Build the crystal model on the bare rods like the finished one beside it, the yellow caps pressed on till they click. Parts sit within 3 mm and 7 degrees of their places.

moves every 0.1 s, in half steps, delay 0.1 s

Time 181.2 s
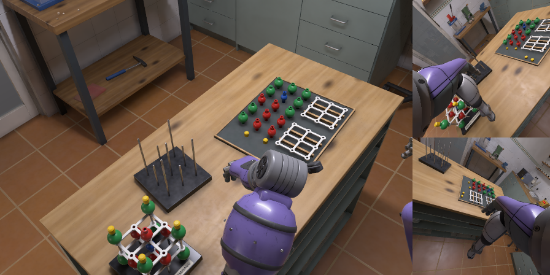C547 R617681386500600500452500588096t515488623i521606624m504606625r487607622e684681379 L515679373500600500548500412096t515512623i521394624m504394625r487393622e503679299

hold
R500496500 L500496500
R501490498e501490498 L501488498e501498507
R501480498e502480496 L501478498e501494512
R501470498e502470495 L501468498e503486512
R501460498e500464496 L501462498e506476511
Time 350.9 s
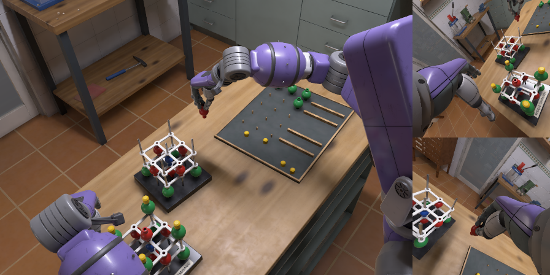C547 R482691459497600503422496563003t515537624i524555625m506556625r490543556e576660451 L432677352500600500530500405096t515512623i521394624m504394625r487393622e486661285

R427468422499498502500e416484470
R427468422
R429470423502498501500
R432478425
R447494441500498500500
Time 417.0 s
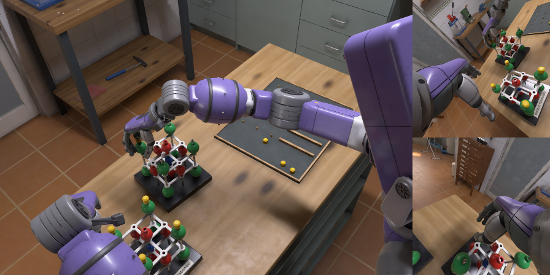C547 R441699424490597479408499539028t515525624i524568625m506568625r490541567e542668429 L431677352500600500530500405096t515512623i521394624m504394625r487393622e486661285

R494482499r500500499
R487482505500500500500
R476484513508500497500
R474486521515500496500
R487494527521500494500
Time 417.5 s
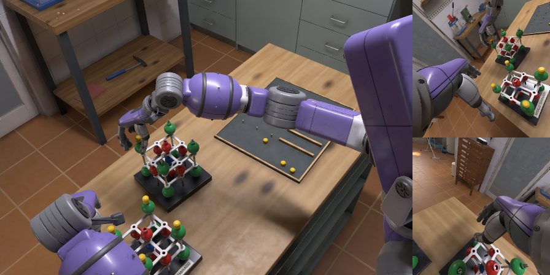C547 R436695427492598483408499539028t515525624i524568625m506568625r490541566e537663424 L432677352500600500530500405096t515512623i521394624m504394625r487393622e486660285

R505504531522502495500
R514508531524502496500
R516510526522500495500
R513506515515500496500
hold
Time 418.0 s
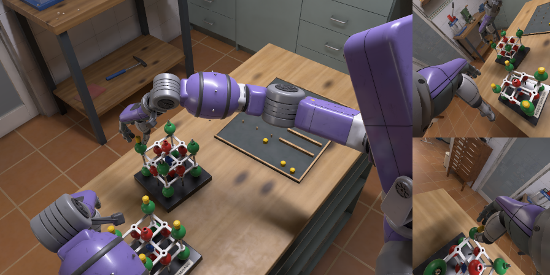C547 R439696434496600502408495539028t515525624i524568625m506568625r490541566e538662426 L432677352500600500530500405096t515512623i521394624m504394625r487393622e486661285

R500500500
hold
Rt500502500i500498500m500498500
Rt500504500i500495500m500496500
Rm500496500
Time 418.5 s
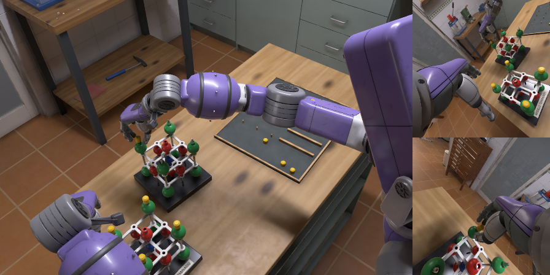C547 R439696434496600502408495539024t515527624i524566625m506566625r490541566e538662426 L432677352500600500530500405096t515512623i521394624m504394625r487393622e486660285

Rt500503500i499495500m500496500
Rt500503500i499495500m500496500
Rt500503500i500495500m500496500
Rt500503500i500495500m500496500
Rt500503500i500495500m500501500
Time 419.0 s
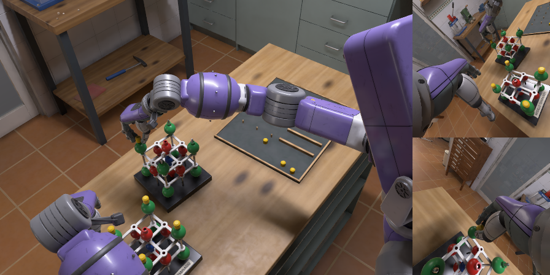C547 R439696434496600502408495539013t515531624i524558625m506561625r490541566e538662426 L432677352500600500530500405096t515512623i521394624m504394625r487393622e486660285

Rt500503500i500495500m500501500
Rt500503501i500499500
Rt500503501i500501500
Rt500504500
Rt500504500
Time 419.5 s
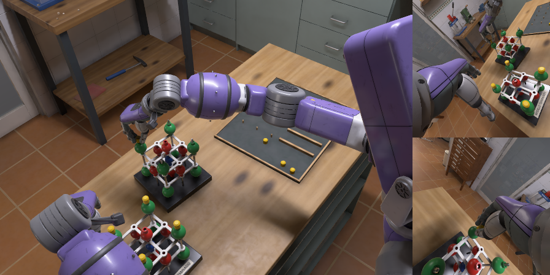C547 R439696434496600502408495539009t515535625i524557626m506563626r490541566e538662426 L432677352500600500530500405096t515512623i521394624m504394625r487393622e486661285

Rt500505498i499496499m500497499r500500499
Rr500500497
R500498500t500505498i499495499m500496499
R500494500i500497499r500500497
Rr500500497
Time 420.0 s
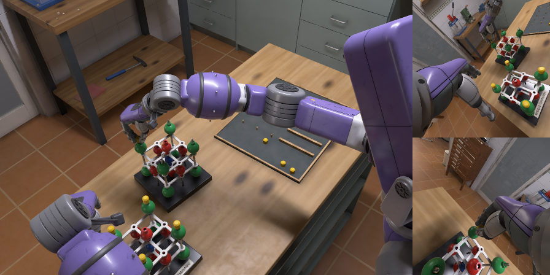C547 R439695434496600502408495539007t515536624i524555626m506562626r490541563e538662426 L432677352500600500530500405096t515512623i521394624m504394625r487393622e486661285

hold
hold
R500500500t500508498i499497499m500495498r500501499
R500498500t501509498i499496499m500494498r500501498
R500492500r500501497
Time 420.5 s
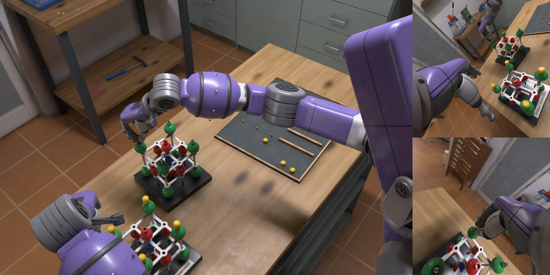C547 R439695434496600502408495539006t515537624i524554625m506562626r490542560e538662426 L432677352500600500530500405096t515512623i521394624m504394625r487393622e486661285

R500484500t501509497
R500480500m499494497r500501497
R500482500
R500488500t500509497m500493497
hold
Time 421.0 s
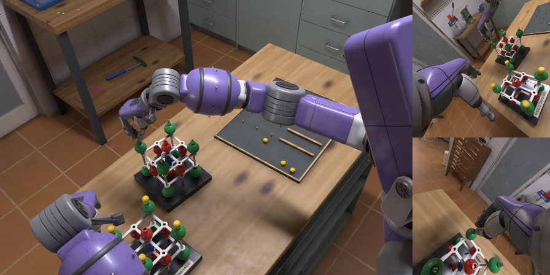C547 R439691434496600502408495539004t516538624i524553625m506562625r490543556e537660425 L432677352500600500530500405096t515512623i521394624m504394625r487393622e486661285

hold
hold
R499502502495500497500t500509497i499496499
R498502504489500495500t500510497
R498500504482500491500m499492497
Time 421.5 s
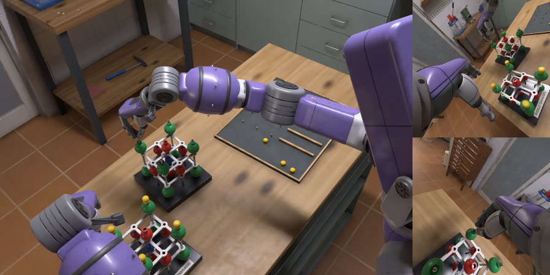C547 R439691435497600498408498539004t515538624i524553625m507562625r490543556e536659424 L432677352500600500530500405096t515512623i521394624m504394625r487393622e486661285

R497500505475500488500
R497498505474500485500
R498500504478500489500
R500502500487500494500e472450439
hold
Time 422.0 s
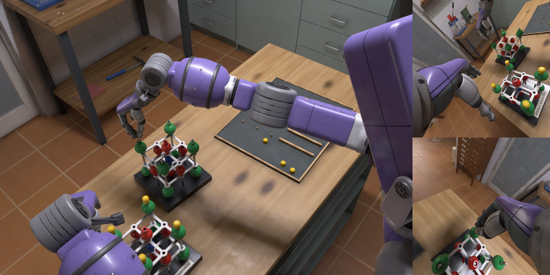C547 R439692434507597479408515537004t515538624i524552625m506562625r490543556e528648410 L432677352500600500530500405096t515512623i521394624m504394625r487393622e486661285

hold
hold
hold
hold
R500500500502500501500e501506512
R497498501505500503500e519520538
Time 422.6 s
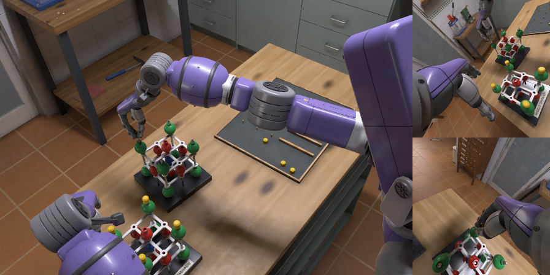C547 R439692435507598479408515537004t515538624i524552625m506562625r490543556e527647410 L432677352500600500530500405096t515512623i521394624m504394625r487393622e486661285

R500498500510500507500e536532568
R504504495514500511500
R505498494520500519500
R504502491524500519500t499510497
R503500490524500519500
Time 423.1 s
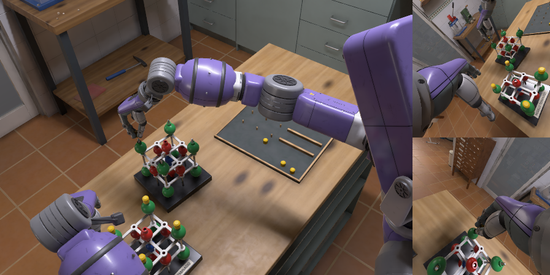C547 R439691435497600493408500539004t515538624i524552625m506562625r490543556e538655427 L432677352500600500530500405096t515512623i521394624m504394625r487393622e486661285

R499498493519498516500
R500500496513498511500
hold
R501500498
hold
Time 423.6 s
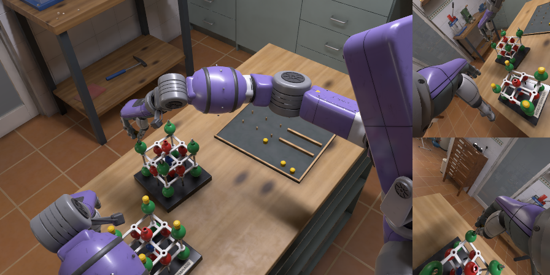C547 R439691434487599505408486537004t515538624i524552625m506562626r490543556e542657431 L432677352500600500530500405096t515512623i521394624m504394625r487393622e486661285

hold
R500502500501500503500
R500504500500500504500
R502506501502500505500
R502506501501500507500
R502506501501500507500
